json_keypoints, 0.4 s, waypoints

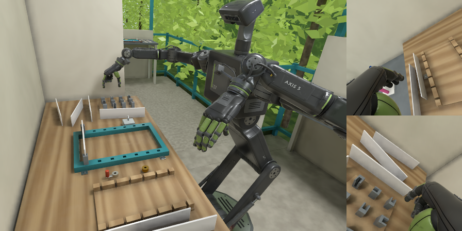R 497 -585 972, 0 0 -100, 100 -1 0, 55, tips 15 -1 124, 16 94 125, 6 43 74, -10 40 66, -21 39 60. L 349 338 1106, -1 1 -100, -97 -25 1, 96, tips 15 12 123, 21 -106 124, 4 -106 125, -13 -107 122, -28 -104 102. Base. Camera 687 793 1434, -38 -82 -43, -92 39 7
{"right": {"points": [497.0, -584.9, 1091.7, 459.4, -584.9, 971.7, 534.2, -585.5, 971.6], "thumb": [15.3, -1.0, 124.4], "index": [15.6, 94.3, 125.2], "middle": [6.3, 43.2, 74.5], "ring": [-9.7, 39.6, 65.8], "little": [-21.4, 38.8, 59.6]}, "left": {"points": [349.6, 337.0, 1226.4, 292.4, 323.2, 1106.8, 404.7, 352.1, 1106.0], "thumb": [15.0, 12.0, 123.1], "index": [21.1, -105.6, 124.2], "middle": [4.0, -106.2, 125.3], "ring": [-12.6, -106.9, 121.5], "little": [-28.1, -104.4, 102.2]}, "base": [0.0, 0.0, 0.000]}

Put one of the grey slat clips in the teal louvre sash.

{"right": {"points": [497.1, -585.3, 1066.2, 473.6, -585.5, 946.2, 520.3, -585.9, 946.1], "thumb": [15.2, 18.7, 124.4], "index": [15.6, 73.6, 125.2], "middle": [6.4, 43.1, 74.4], "ring": [-10.3, 39.9, 66.2], "little": [-21.2, 39.3, 59.4]}, "left": {"points": [349.6, 337.0, 1226.4, 292.5, 323.1, 1106.8, 404.8, 352.1, 1106.0]}, "base": [-0.1, -0.1, 0.000]}
